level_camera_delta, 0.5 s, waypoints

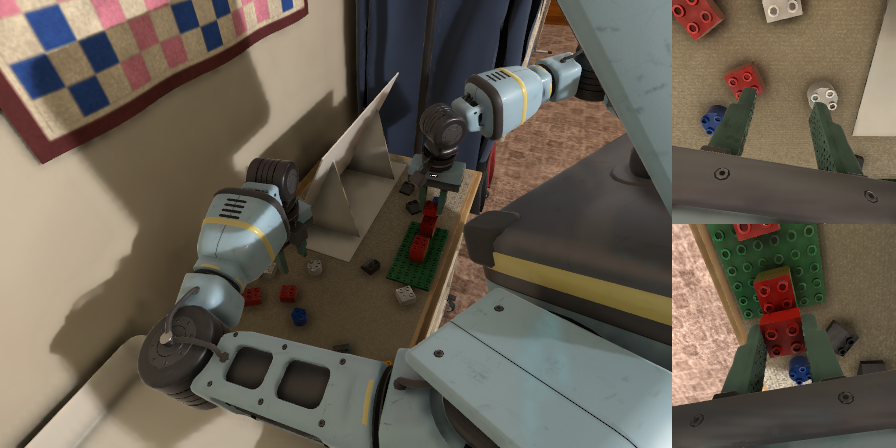R 185 578 650, 1 100 0, -90 0 43, 30. L -130 578 506, 1 100 0, 62 -1 78, 46. Base. Camera 668, -5 69 72, 100 7 0

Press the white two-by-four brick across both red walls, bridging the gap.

R498505494500500500470 L416529533499451500500 B500500500
